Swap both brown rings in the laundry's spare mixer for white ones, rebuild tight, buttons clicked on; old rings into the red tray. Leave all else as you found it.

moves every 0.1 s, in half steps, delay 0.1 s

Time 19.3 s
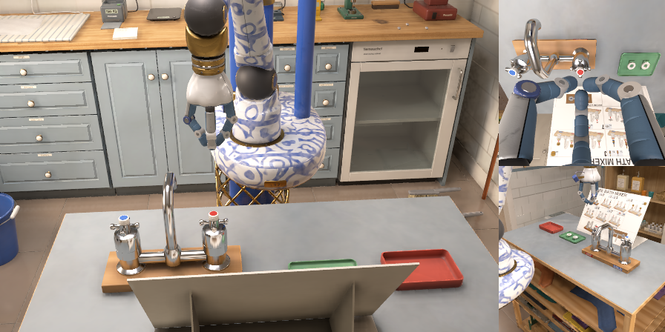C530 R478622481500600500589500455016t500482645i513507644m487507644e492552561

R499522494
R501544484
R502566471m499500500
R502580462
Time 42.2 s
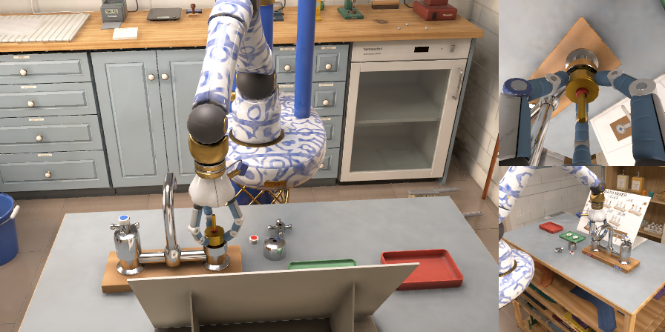C530 R477669470500600500532500405036t500474645i523513645m478513645e490565539

Rt500510496i485492493m516491493
Rt500523489i470483482m530483481
R500500500t500530483i463479473m537478472
R500498500500498500500t500528484i465480474m536479473
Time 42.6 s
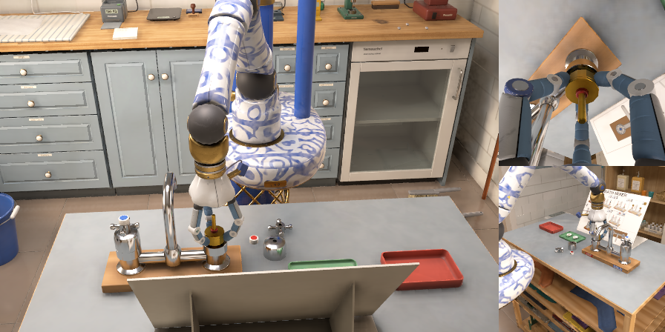C530 R477669470500600500532500405034t500475645i522513645m478513646e490565539

R500498500500488500500
R500498500498478501500
R500498500498474501500t500527485i466479475
R497498499500472500500m538482473
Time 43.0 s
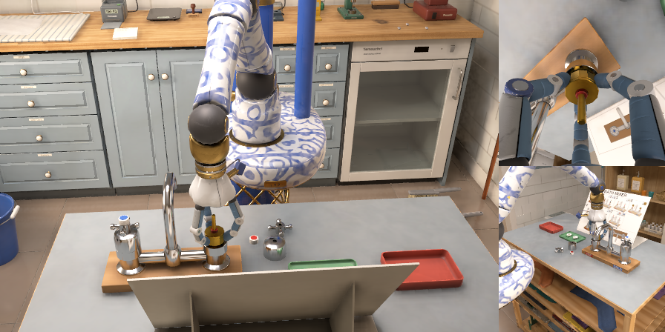C530 R478669470500600500542500409033t500476645i519514645m477510645e490565539

R497498499500472500500i469477476m539484474
R497498499500470500500i470475476
R497498499500458500500i471474476m540486473
R497498499500444500500
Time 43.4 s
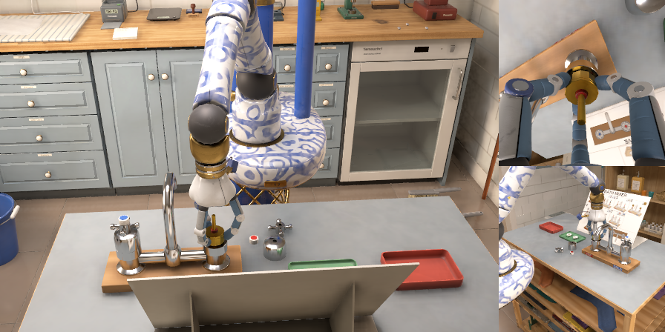C530 R478669470500600500561500421033t500476645i518516645m476509645e488565539

R497498499500424500500i472473476m541487473
R499498498498404501500
R500498500498396501500
R501498502501402502500t500521490i473482483m529486482
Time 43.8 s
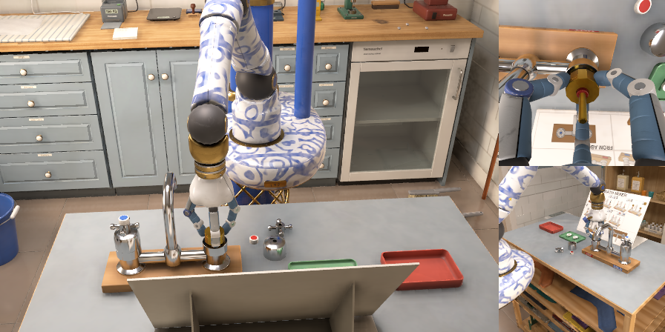C530 R477669469500600500592500462033t500476645i523512645m480513645e485565540

R501498502501440502500t500507497i488494496m509494496
R499498503500482500500t500499500i498501500m498499500
R499498503500508500500t500499500i499501500m498500500
R499498503500524500500t500499500i500501500m498500500
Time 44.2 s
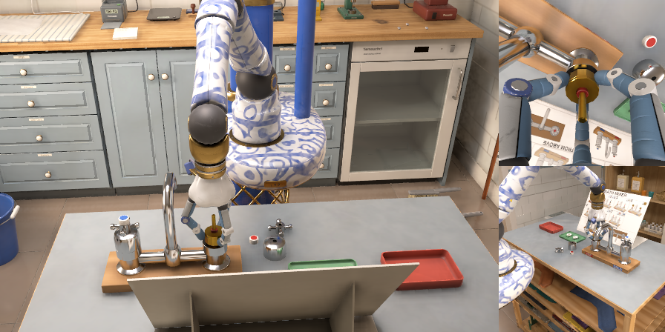C530 R477669469500600500600500506037t500474645i524513646m478514646e481566540

R500500500500556500500t500499500i500501500m499500500
R502500499499590498500
R502500499499604498500m500499499
R500500500500608500500t500500499
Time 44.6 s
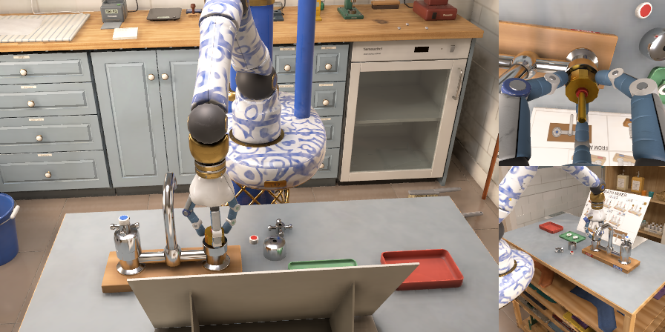C530 R477669469500600500590499457040t500472645i524514646m476514646e484565540

R500500500502608499500
R500498500502606499500
R500500500500606500500
R502500499500606500500
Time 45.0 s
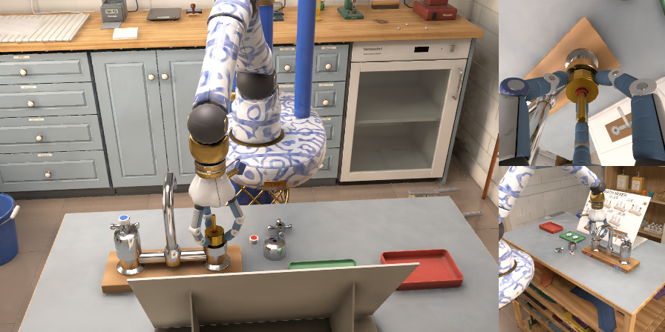C530 R477669470500600500529500404040t500472645i524514646m476514645e490565539

R500500500499606498500t500501500
R500500500499606498500
R501500502502606499500m501499500
R501500502502606499500
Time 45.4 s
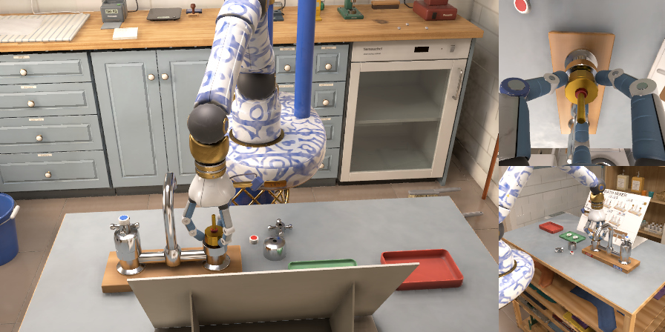C530 R477669470500600500450500413040t500472645i524514646m476514645e495565538

R500500500500606500500
R500500500500608500500
R500500500500606500500t500501500
R502500499499606498500
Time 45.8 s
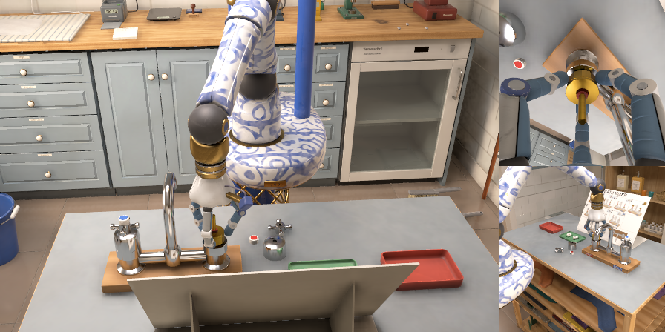C530 R477669470500600500403500477040t500473645i524514646m476514646e501566537

R502500499499608498500
R500500500502606499500e533510491
R501500502502606499500
R502500499500600500500t500498502i501501501m501499501
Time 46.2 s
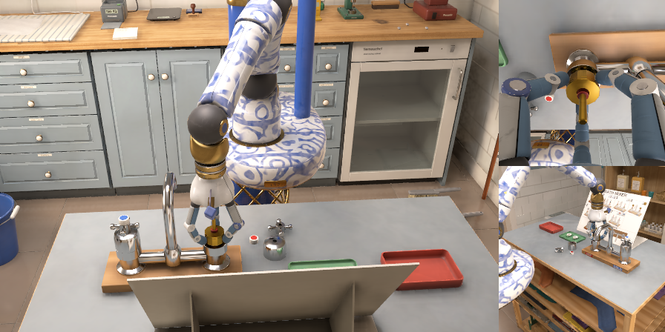C530 R477669470500600500412500547039t500473645i525514646m476514646e507568535

R500500500500566500500t500501500i493497498m505496498
R500500500500528500500t500514495i478488489m520488490
R500500500500508500500t500526487i465480477m532481478
Rt500524488i466481477m532481478
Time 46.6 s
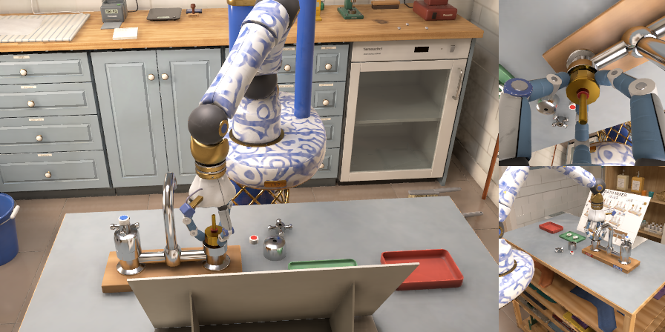C530 R477669470500600500447501585035t500476645i523512645m478513645e511569534

Rt500521489i468483480m530483481
Rt500519491i471485483m527484484
R500498500500492500500t500517493i473486485m525485486
R501496502500458500500t500516493i474486486m524486487
R501496502500420500500t500515493m524487487
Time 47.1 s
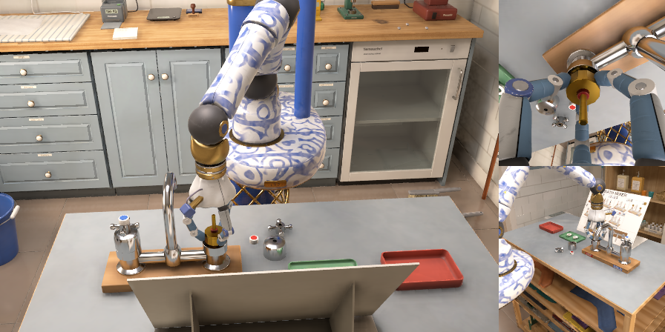C530 R477669469500600500445500583034t500476644i523513645m478512645e511569534

R500498500500402500500i476486487
R500496500498400501500t500514494m523488488
R500496500498400501500i477487488
R500496500498400501500
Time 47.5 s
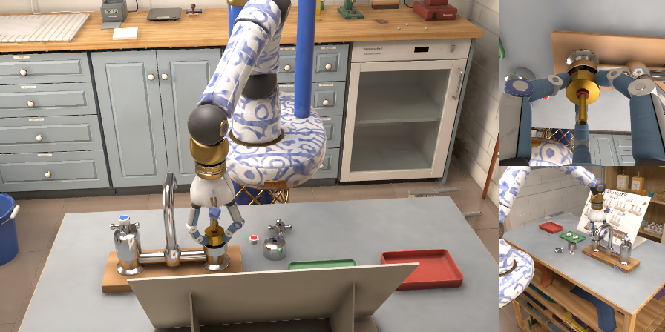C530 R477669470500600500405500530034t500476645i523513645m478512645e506567535

R500496500498400501500i478488488m522489488
R500496500498400501500t500513494i479488489m522490489
R499496498498400501500
R499496498501400502500
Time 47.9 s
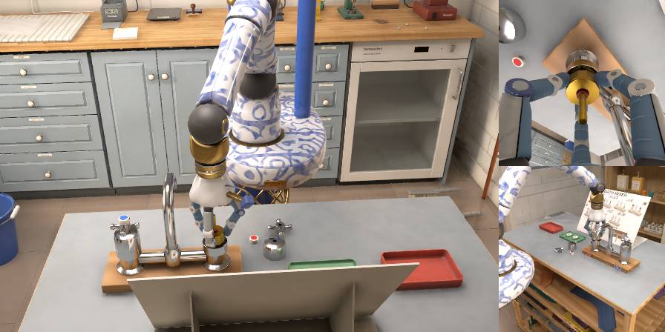C530 R477669470500600500407500464034t500476645i522513646m478512645e500566537

R500496500501400502500
R500496500498400501500
R500496500498400501500
R500496500500400500500
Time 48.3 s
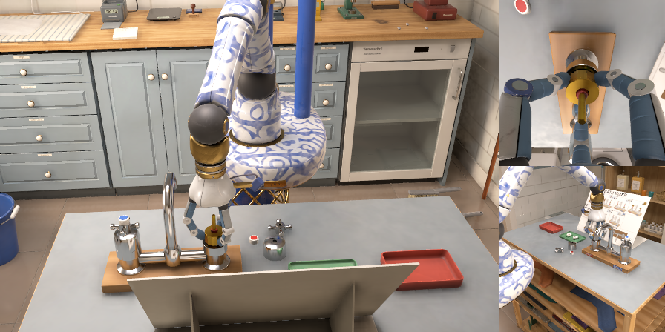C530 R477669470500600500467500406034t500475645i522513646m478512645e495565538

R500496500500400500500
R500496500500400500500
R500496500498400501500t500514494m523491488
R500496500498400501500
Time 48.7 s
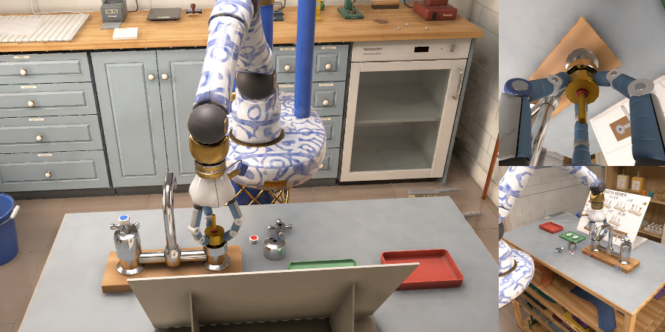C530 R477669470500600500542500409034t500475645i522513646m478512645e490565539

R500496500500400500500
R500496500500400500500
R500496500500400500500
R500496500500406500500t500511496i483491492m518493492
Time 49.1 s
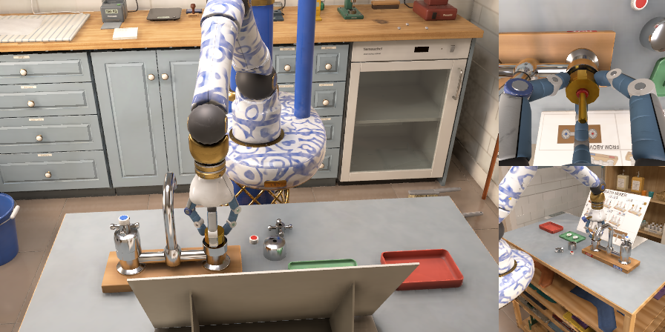C530 R477669470500600500593500464034t500475645i523512646m478512645e485565540

R500496500500444500500t500504499i494497498m506497498
R499496503498490501500t500499500i501500500m499500500
R501496502500544500500t500499500i501500500m499501500
R501498502499588498500t500498500i501500500
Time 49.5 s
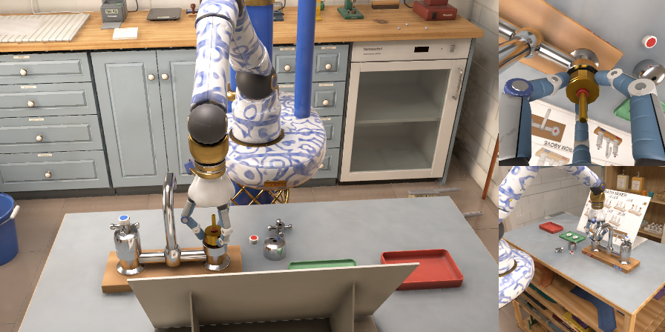C530 R477669469500600500600500505037t500475645i524513646m477513646e482565541

R500500500499606498500
R500500500502610499500m500499499
R500500500502608499500
R500500500500606500500t500501499
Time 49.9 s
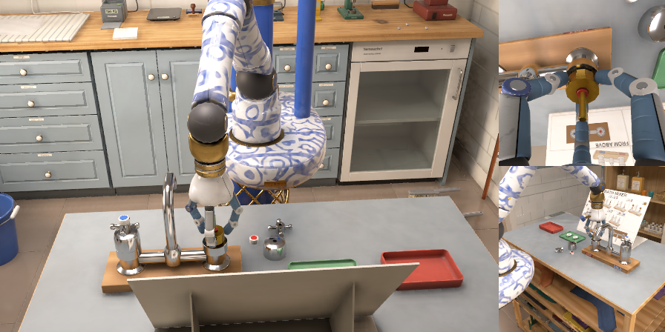C530 R477669470500600500583500445040t500473645i525513646m476514646e487565540

R500500500499608498500
R500500500499608498500
R500500500502608499500t500501500
R503500501502608499500
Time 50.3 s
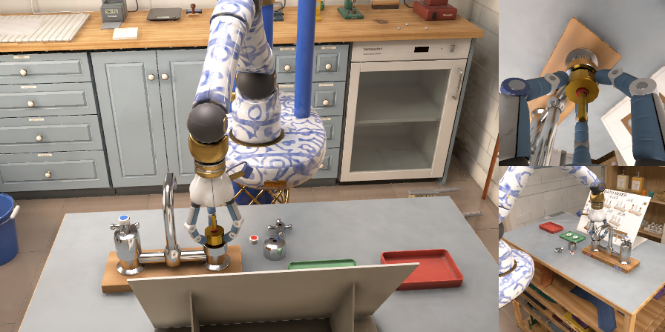C530 R477669470500600500516500401040t500473645i525513646m476513645e492565539

R502500499500608500500
R500500500500608500500
R500500500499606498500
R500500500499608498500
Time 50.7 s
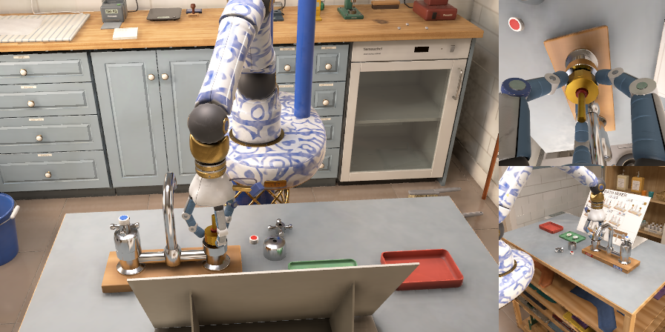C530 R477669470500600500438500422040t500473645i525513646m476514645e498565537

R500500500502608499500
R500500500502608499500
R500500500500608500500m501499500
R501500502500608500500
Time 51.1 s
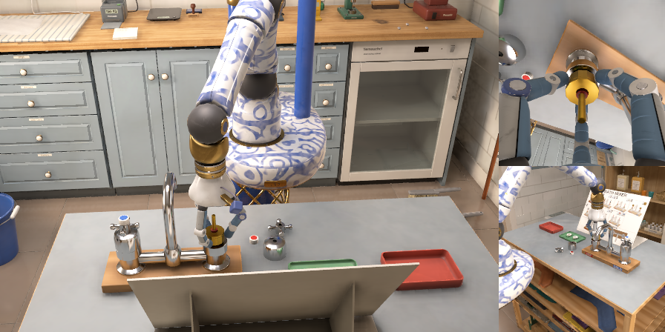C530 R477669470500600500400500493040t500473645i525513646m475514645e503566536

R500500500502610499500
R500500500502602499500t500499501i500501500m500501501
R500500500500566500500t500502500i492497498m505498499
R500500500500528500500t500515494i477488489m521489490
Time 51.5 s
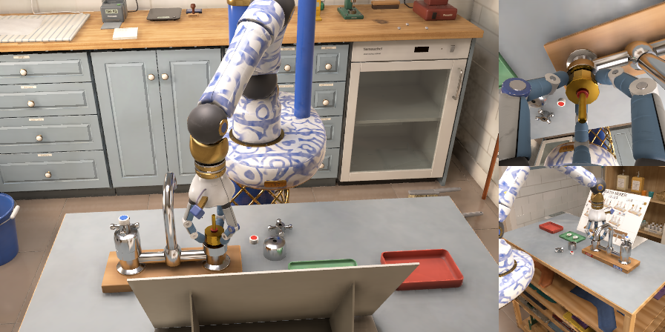C530 R477669470500600500434500575040t500473645i526513646m476514646e509568534

Rt500526487i465481477m533481479
Rt500526487i465481476m533481478
Rt500522489i468483479m529483481
Rt500520490i470484482m527484483
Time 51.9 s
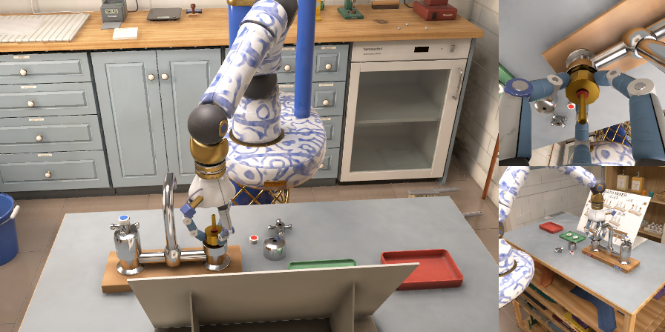C530 R477669470500600500444500583034t500476645i523512645m479512645e510569534

Rt500518491i472485484m525485485
Rt500517492i474486485m524486486
R501496502t500517493i474487486m523486487
Rt500516493i475487486m522487487
R502496499m522487488
Rt500516493i476488487
Rt500515494m521488489
Ri476488488
R501496502498478501500i477488488m520488489
R501496502498438501500t500514494
R500496500500410500500t500513494i478489489m519489490
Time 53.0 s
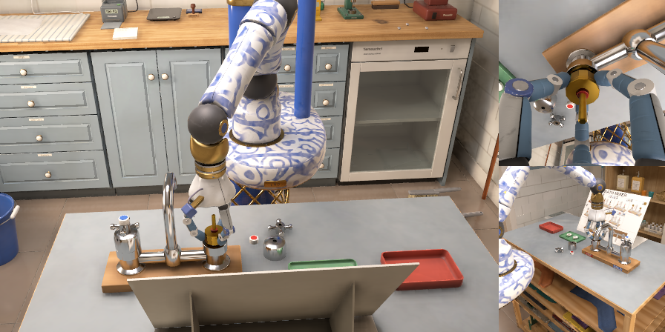C530 R477669470500600500439500579034t500475645i523512646m478512645e510568535

R500496500500400500500i479489490
R502496499498400501500t500513495m518490491
R500496500498400501500t500512495i480489490
R500496500498400501500
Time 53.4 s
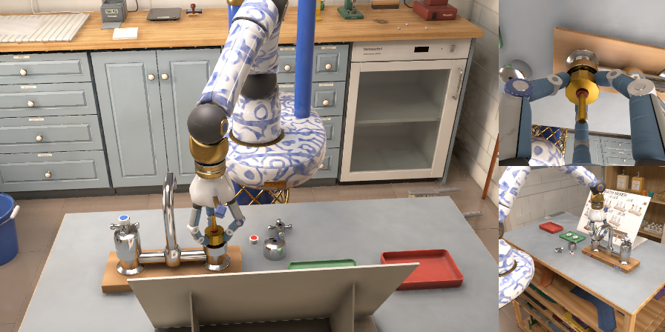C530 R477669470500600500402500518034t500475645i522513646m478512645e504567536

R500496500498400501500
R500496500500402500500i482489490m519492491
R500496500501400502500t500511495i482489491
R500496500498400501500i483489491
